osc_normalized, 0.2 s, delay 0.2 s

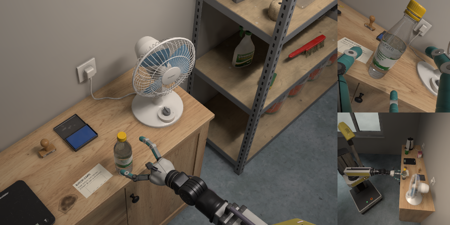R 499 519 115, 62 73 -28, 76 -65 -1, 130, tips 0 -73 147, 63 36 147, -63 37 147. Camera -352 446 1464, 62 -1 -79, 2 -100 4

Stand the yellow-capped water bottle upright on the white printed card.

[0.000, 0.000, 0.000, 0.000, 0.000, 0.000, -0.83, 0.000, 0.000, 0.000, 0.000, 0.000, 0.000, 0.000, 0.000, 0.000]
